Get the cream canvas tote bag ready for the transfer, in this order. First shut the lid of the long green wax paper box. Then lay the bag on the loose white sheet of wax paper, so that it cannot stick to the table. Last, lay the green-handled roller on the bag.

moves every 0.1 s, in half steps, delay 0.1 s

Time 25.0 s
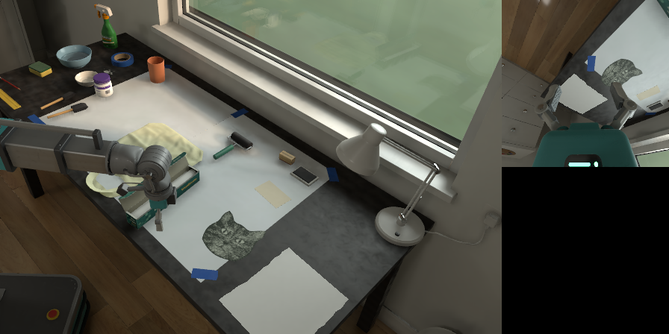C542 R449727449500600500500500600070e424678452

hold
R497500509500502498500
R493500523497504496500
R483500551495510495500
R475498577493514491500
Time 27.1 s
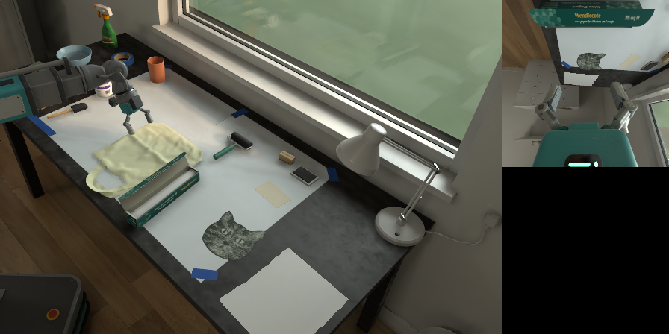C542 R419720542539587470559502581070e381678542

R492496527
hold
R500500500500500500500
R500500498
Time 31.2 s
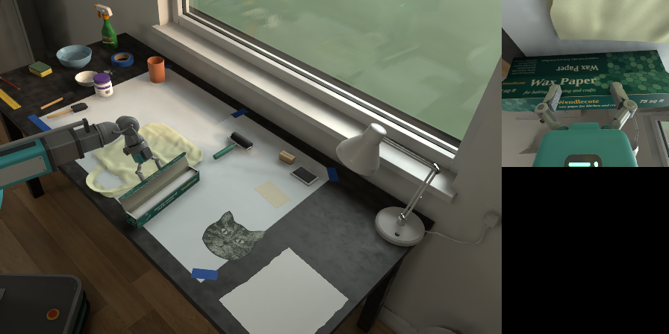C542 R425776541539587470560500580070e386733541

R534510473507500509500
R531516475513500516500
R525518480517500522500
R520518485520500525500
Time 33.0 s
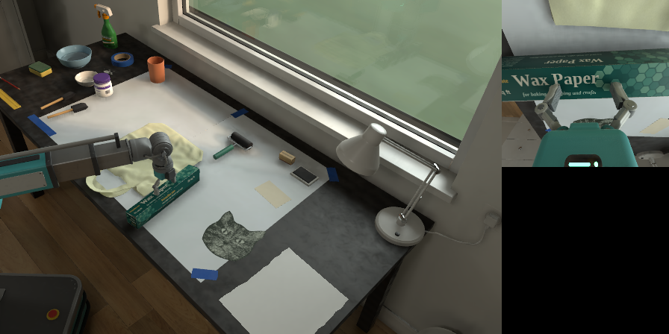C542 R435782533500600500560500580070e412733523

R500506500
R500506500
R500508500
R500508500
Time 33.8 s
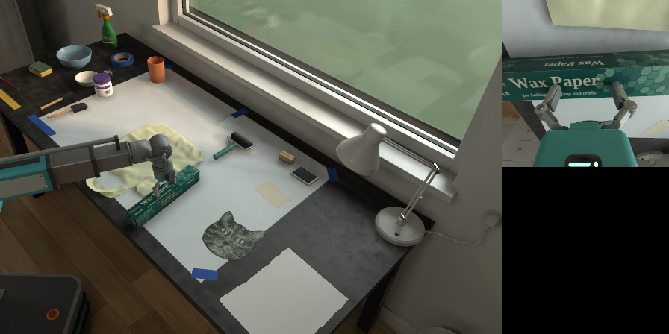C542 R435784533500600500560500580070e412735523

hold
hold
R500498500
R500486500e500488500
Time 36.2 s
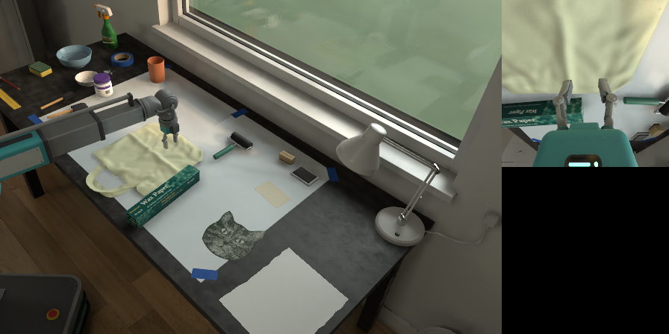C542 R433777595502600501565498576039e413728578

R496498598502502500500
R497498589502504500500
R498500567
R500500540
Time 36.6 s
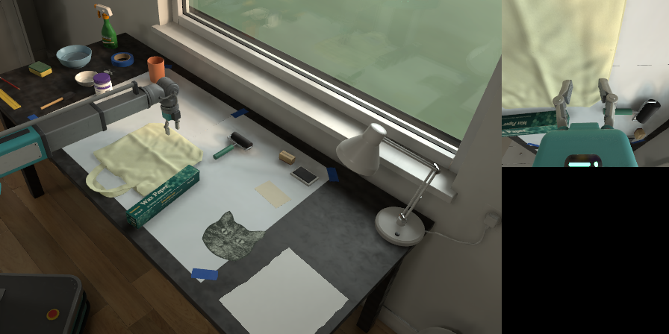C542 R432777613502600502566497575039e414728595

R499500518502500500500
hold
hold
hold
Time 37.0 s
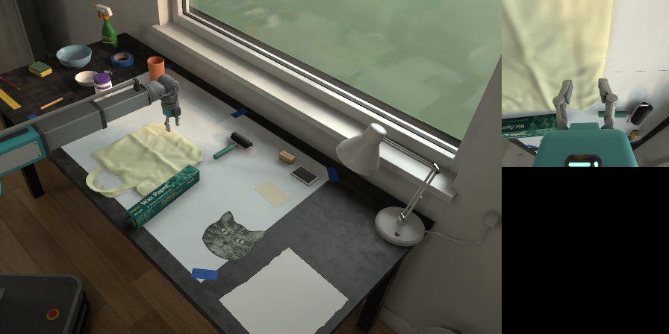C542 R432777616503600502567496575039e413728597

hold
R500510500e502510500
R500526500e502526500
R502542500e502538500
R500550500e502544500
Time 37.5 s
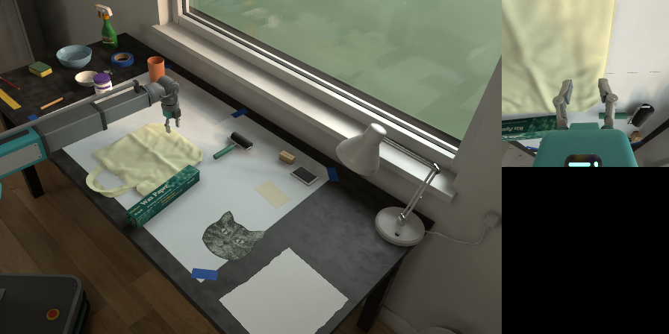C542 R432780616502600503566496575039e414733597

R500552500e500544500
R500548500e500544500
R500538500e500538500
R500520500e500520500
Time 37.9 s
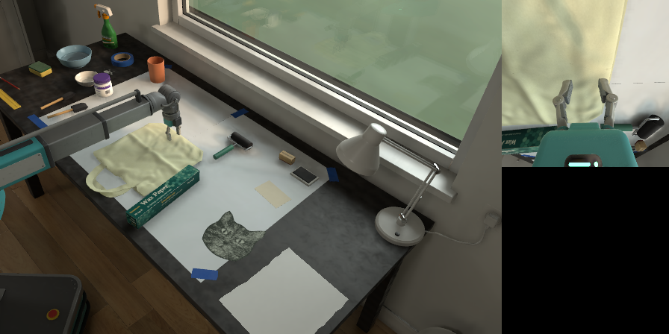C542 R432791616502600503566496575039e414743597

hold
hold
hold
hold
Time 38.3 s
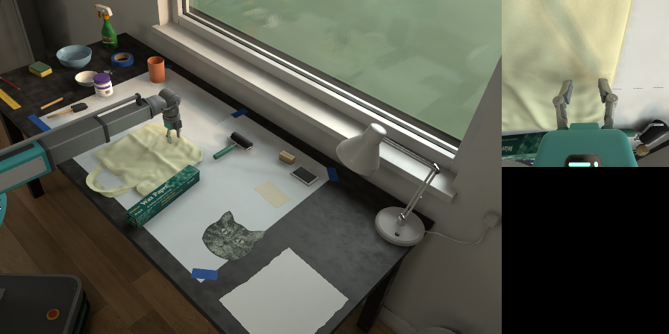C542 R432792616502600503566496575039e414743597

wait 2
R500502500
R500506500
R500508500
R500508500
R500508500
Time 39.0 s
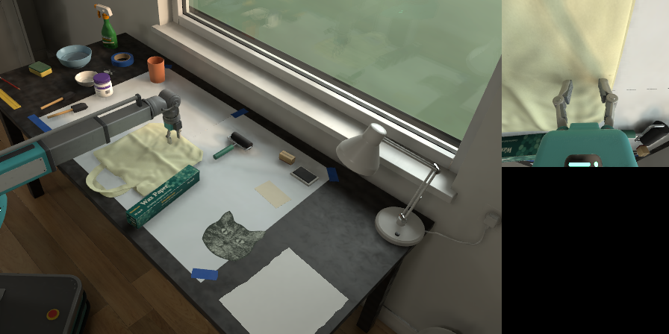C542 R432793616502600503566496575039e414745597

R500508500
R500508500
R500500500
hold
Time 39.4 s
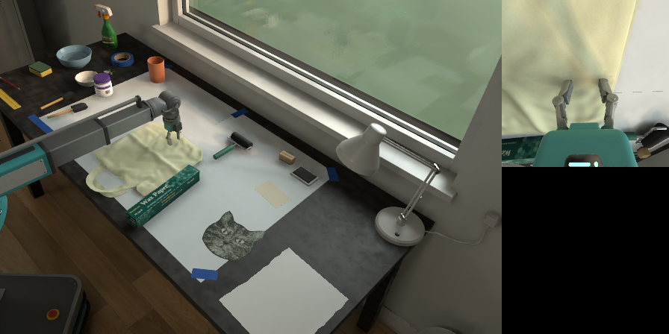C542 R432794616503600503566496575040e414746597

hold
hold
hold
R500500500502500502492
R500500500505500503490
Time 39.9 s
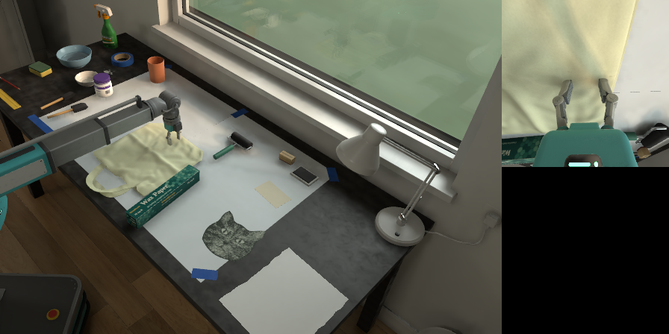C542 R432794616502600503566496575039e414746597

R502500500507500505490
R502500502507500505490
R502502502507500505490
R502502502507500505490
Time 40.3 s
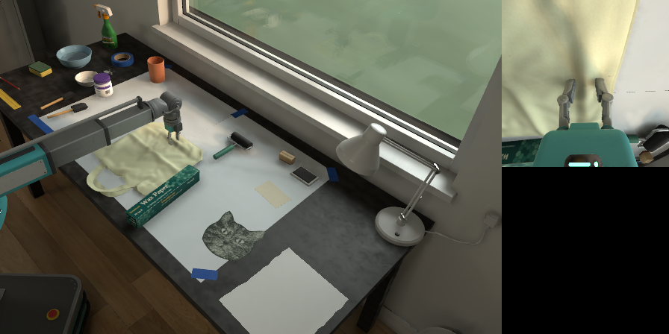C542 R432794615499600507567496574025e416746595

R502502502507500505490
R502502502505500503490
R502502502503500504492
R502502502502500502494
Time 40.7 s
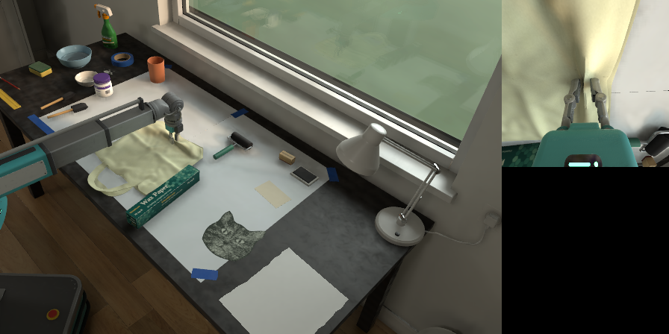C542 R432794616496599511567495574011e417746594

R500502500500500502495
R500502498500500502500
hold
hold
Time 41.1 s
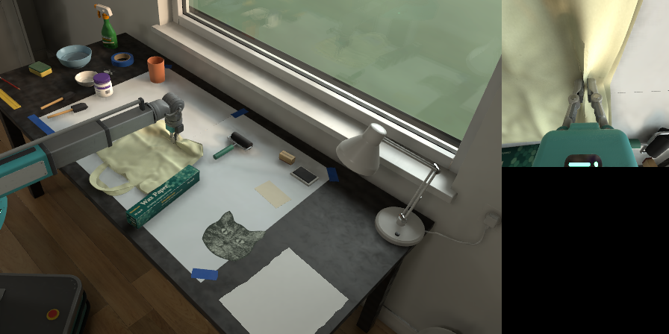C542 R432794616495599512567495574004e417746593

R500500500
R500494500500500500490
R500486500e500484500
R500474502e502476502
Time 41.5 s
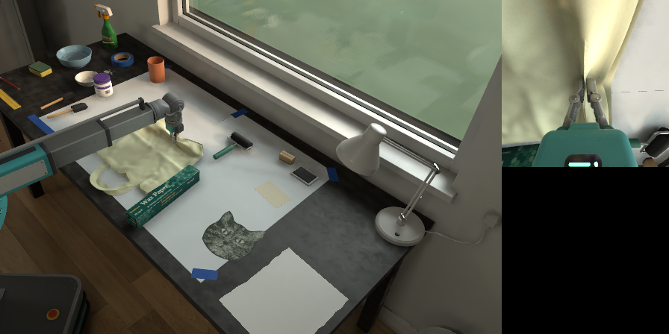C542 R432792616495599512567495574002e417744593

R500466502e502466502
R500460500e502460502
R500454498e502458500
R500446500e502456500
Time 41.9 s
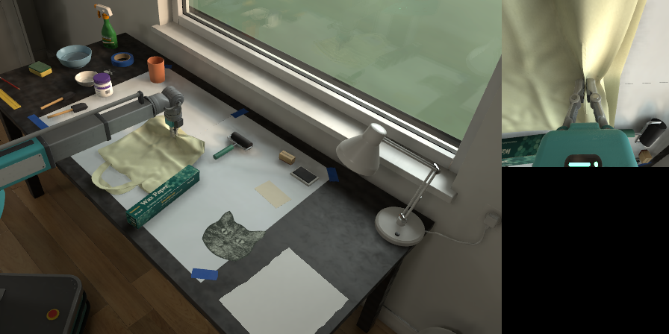C542 R432784616495599512567495574002e417736593

R500442500e504456499
R500442500e502456500
R500444500498500500500e502456500
R500442500e502456502
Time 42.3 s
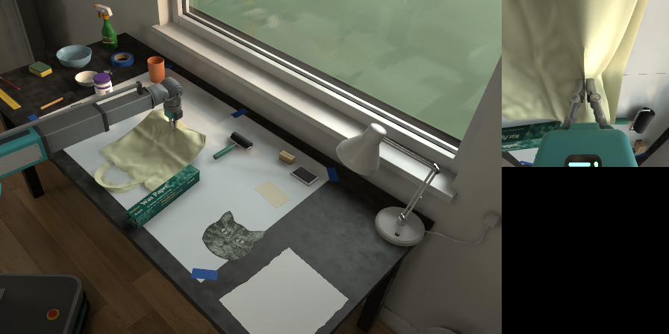C542 R432774616495599512567495574002e417726593

R500442500e502456500
R500442500e500456500
R500444500e500456500
R500444500e500456500
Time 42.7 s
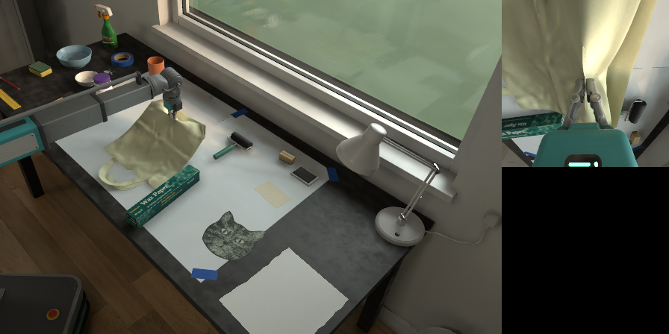C542 R432764616494599512567495574002e417716593

R500442500e500456500
R500442500e500456500
R500442500e500456500
R500442500e500456500
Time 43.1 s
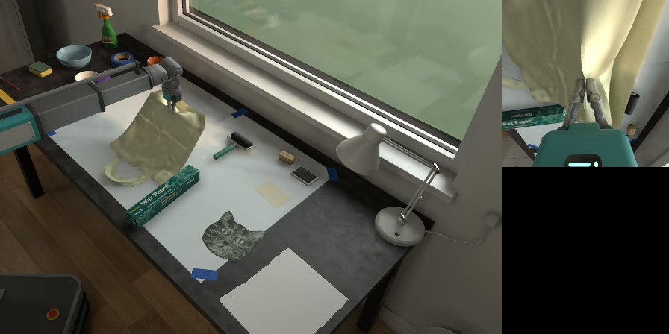C542 R433754616494599512567495574002e417706593

R500442500e500456500
R500442500e500456500
R500444500e500456500
R500442500e500456498
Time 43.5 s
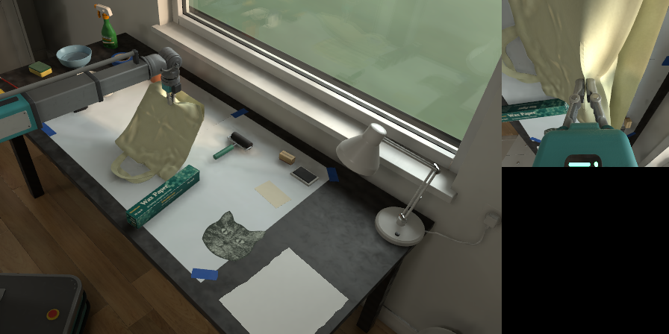C542 R433744616494599512567495574002e417696593

R500444500e500456498
R500444498e500456498
R500442498e500456498
R500444500e500456500
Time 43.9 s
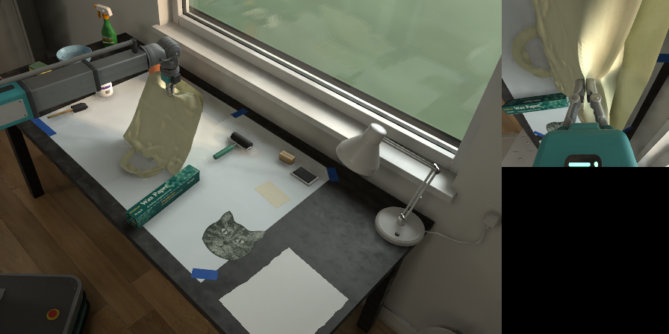C542 R433734616494599512567495574002e417686593

R500442500e500456500
R498444500e500456500
R498444500e500456500
R500450500e500456502
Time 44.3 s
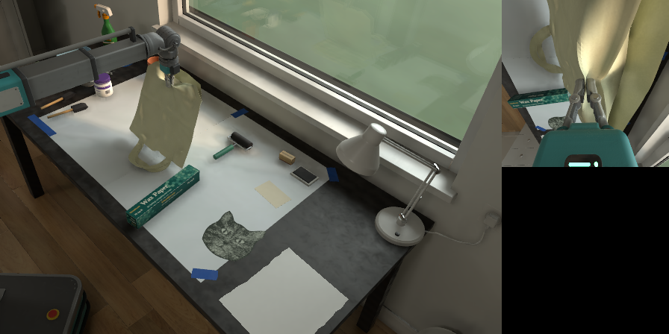C542 R432724616494599512567495574002e417676593

R500458500e500460502
R500470500e500470502
R500484500e500484500
R500494500
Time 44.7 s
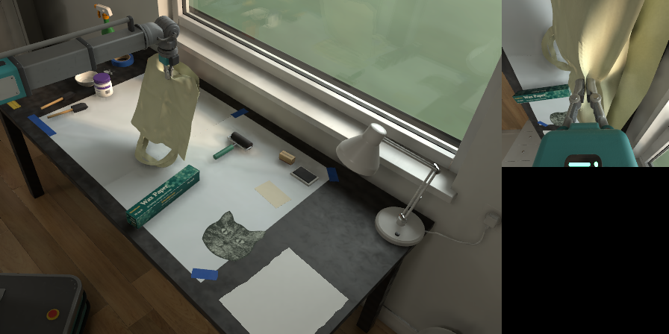C542 R432718616495599511567495574002e417669593

hold
hold
hold
R500498500503500495500
R500498498509500491500
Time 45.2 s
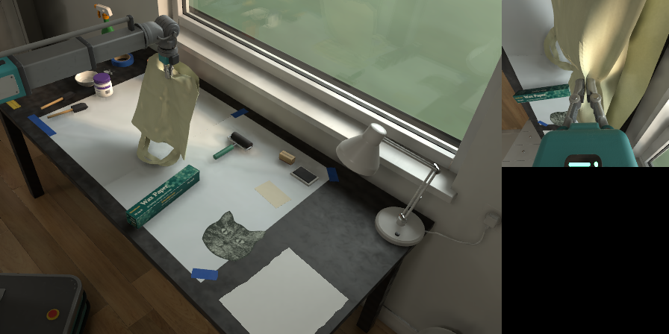C542 R433717616495599512567495574002e417669593

R497496496516502485500
R497492496521502479500
R496486499524502474500
R495482497526502472500
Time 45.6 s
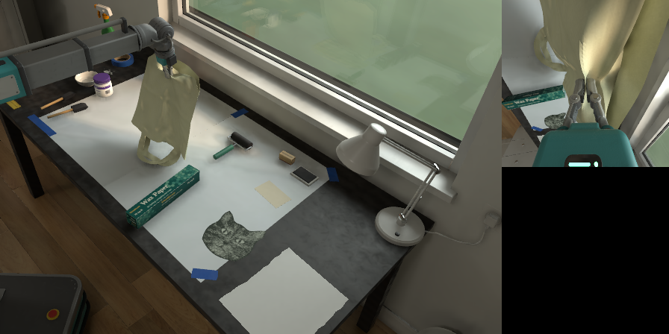C542 R432716615508597524566477572002e409669585

R499478492526502472500
R504474485526502474500
R505470479526504474500
R506464475526504472500
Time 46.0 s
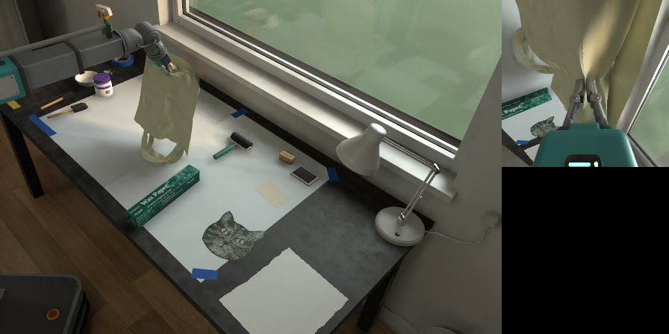C542 R432711613527587542560451563002e400669574

R507460469526504472500
R512458462526502472500
R516454457526502474500
R517450451526504474500
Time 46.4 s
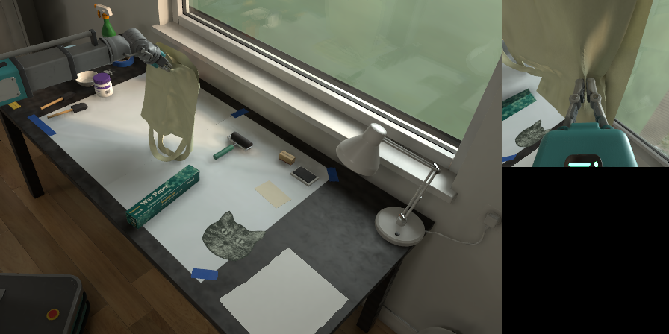C542 R435703606544569557548428550002e394669560

R521448438526504472500
R524446428526504472500
R528446419526504472500
R531446412524504474500
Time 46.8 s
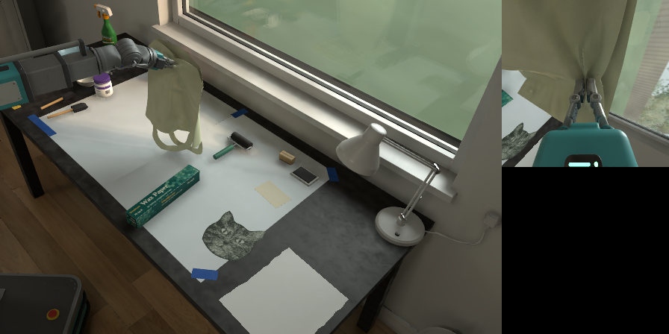C542 R440692591558547567533412533002e391669542

R533448408521504477500
R534452406519504479500
R532456406517504481500
R532460404516502483500
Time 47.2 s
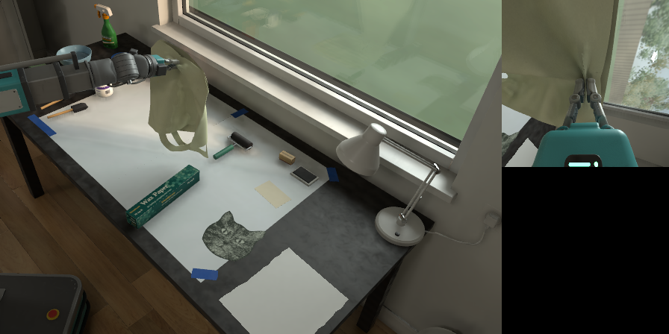C542 R447681571566525571519403518002e393669523

R532464402514502484500
R534466400514504484500
R532468400512504486500
R532472400510502488500
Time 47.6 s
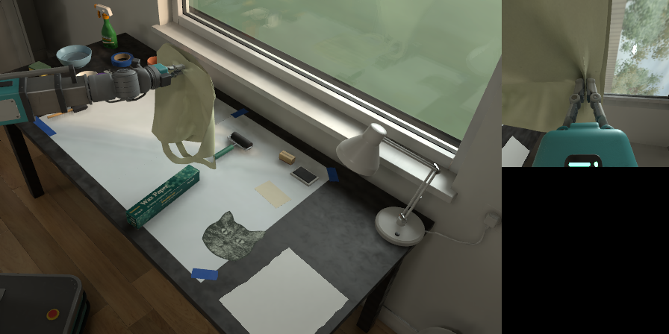C542 R454674549570510571508401507002e397669505

R532476400511502490500
R531478398509504491500
R529482397507504491500
R529484397505502493500
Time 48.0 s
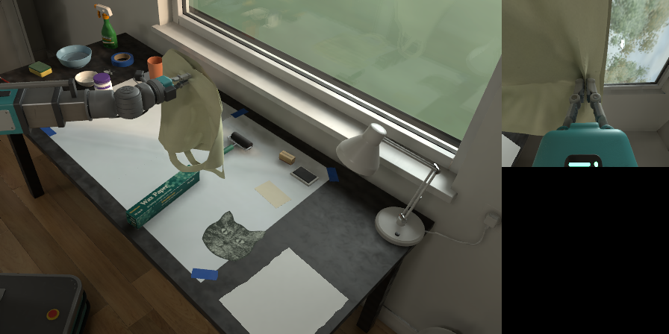C542 R461669527571501570500400500002e403669487

R529488397503502495500
R529492395504502497500
R527496395
R527498395500502500500
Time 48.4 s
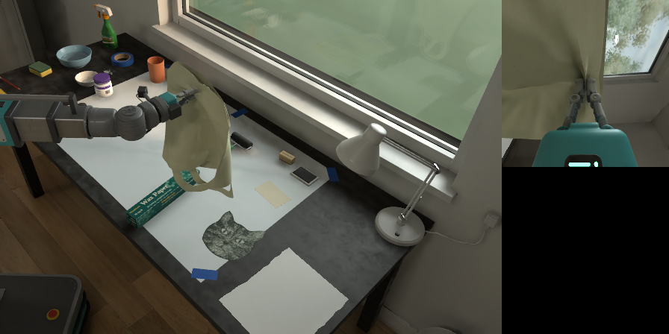C542 R467667504572496569498400498002e408669467

R525500395500504500500
R525500395
R523498395
R523498395500502500500
